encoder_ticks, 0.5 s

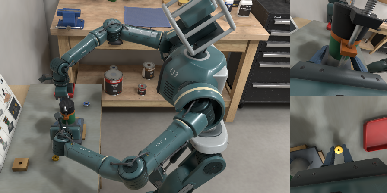R joints 99 15 -115 65 -72 75 45, 567 -97 40, -1 0 -100, 1 -100 0, 25. L joints 67 39 -80 77 -35 52 -85, 529 48 64, 0 -94 -34, -100 0 0, 76. Torso joints 367. Base. Camera 356 1043 988, -11 -78 -61, -99 8 7
3177,2215,745,2785,1233,2899,2558,25,2807,2494,1139,2928,1650,2634,1080,76,367,0,0,2048

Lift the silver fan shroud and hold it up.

3162,2213,740,2782,1225,2884,2566,20,2806,2494,1139,2928,1650,2633,1080,46,368,0,0,2048
